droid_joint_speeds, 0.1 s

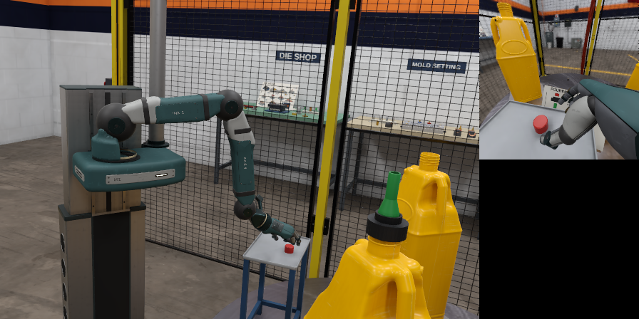R joints -74 74 100 -46 56, 190 585 794, -36 56 -75, 84 54 0, 46, tips 15 5 124, 15 88 125, 6 43 74. Torso joints 744. Base. Camera 1325 -381 1458, -81 53 -24, 53 85 6

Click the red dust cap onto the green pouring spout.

[-0.09, 0.25, -0.33, 0.07, -0.07, 0.57, 0.000, 0.049, 0.000, -0.004, -0.048, 0.002, 0.000, 0.000, 0.000, -0.001, 0.000, 0.000, 0.00]
